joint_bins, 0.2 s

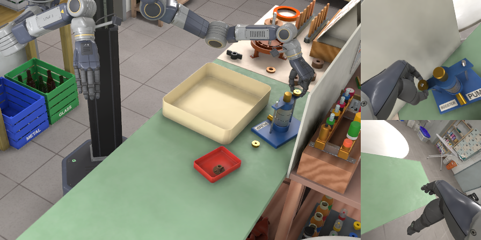R joints 17 99 -61 77 60 -100 52, 573 -55 394, 0 0 -100, 100 0 0, 96, tips 15 -12 123, 21 106 124, 4 106 125, -13 107 122, -28 104 102. L joints 78 67 -36 47 48 -71 -21, 422 735 173, 1 0 -100, -86 -51 0, 16, tips 15 -25 124, 15 -68 126, 6 -44 64, -10 -41 57, -22 -41 52. Torso joints 594. Base. Camera 1816 -83 1268, -75 19 -64, 21 98 5

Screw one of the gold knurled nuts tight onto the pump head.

128 128 128 128 128 128 128 255 128 128 128 128 128 128 128 128 128 128 128 128 128 128 128 128 128 128 129 128 128 128 59 128 132 128 128 123 128 128 128 129 128 129 129 128 128 129 128 128 128 128
